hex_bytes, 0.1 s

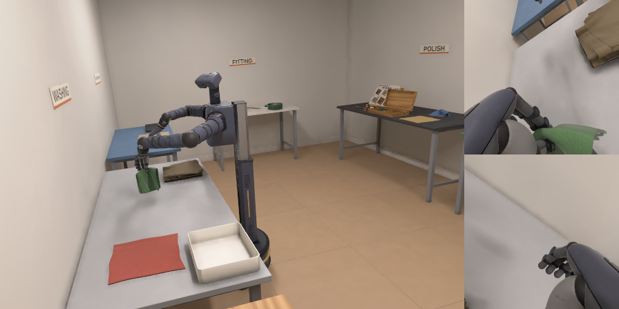R -621 613 2430, 1 100 0, -99 1 -16, 65, tips 15 7 124, 21 87 125, 4 87 125, -13 87 121, -28 90 109. L -582 646 1948, 0 100 0, 52 0 -85, 5, tips 16 -30 125, 23 -51 126, 7 -50 126, -13 -48 121, -28 -49 109. Base. Camera 835, -2 29 96, 100 8 0

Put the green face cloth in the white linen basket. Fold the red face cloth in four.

8008008008008008005258008008008008008008008008008008008008008008008438337CC8017FF833FFF800800800800800800800800800800800800800800800800800800
